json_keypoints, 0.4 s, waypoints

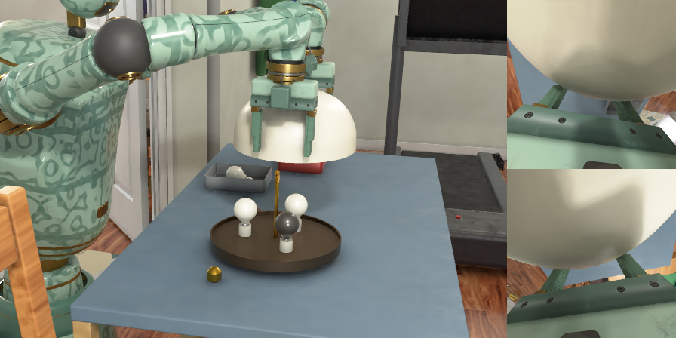R 589 -201 215, -1 -2 -100, 100 -6 -1, 81. L 607 41 213, 2 1 -100, -100 7 -2, 80. Base. Camera 736 -1358 526, -16 94 -29, 98 17 2
{"right": {"points": [590.8, -197.7, 334.7, 539.0, -197.5, 215.2, 639.9, -203.9, 214.2]}, "left": {"points": [605.0, 39.7, 333.4, 557.2, 44.9, 212.6, 657.0, 38.0, 214.3]}, "base": [0.0, 0.0, 0.000]}

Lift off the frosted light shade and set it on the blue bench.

{"right": {"points": [598.4, -115.0, 337.5, 548.0, -109.1, 217.8, 647.4, -121.6, 217.2]}, "left": {"points": [626.4, 111.1, 336.8, 578.8, 116.9, 216.2, 676.9, 102.7, 217.5]}, "base": [0.0, -0.1, 0.000]}
